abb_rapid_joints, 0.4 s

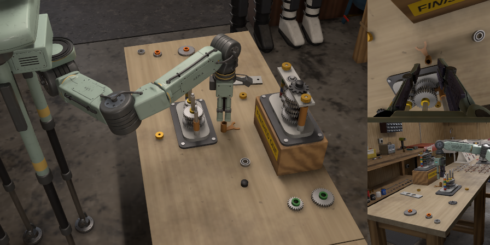R joints 65 99 -80 91 99 -100 -136, 737 -170 89, 0 0 -100, -27 -96 0, 40. Torso joints 608. Base. Camera 438 -1233 1054, 11 73 -68, 98 -19 -4
MoveAbsJ [64.7,98.7,-79.8,91.3,99.0,-99.9,-136.0], vmax, fine, tool0;
g_MoveTo 39.5;
Set_torso [607.6];
Set_base [0.0,0.0,0.0];

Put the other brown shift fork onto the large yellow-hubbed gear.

MoveAbsJ [64.7,96.8,-79.6,91.9,97.3,-100.1,-148.4], vmax, fine, tool0;
Set_base [-0.1,0.0,0.0];
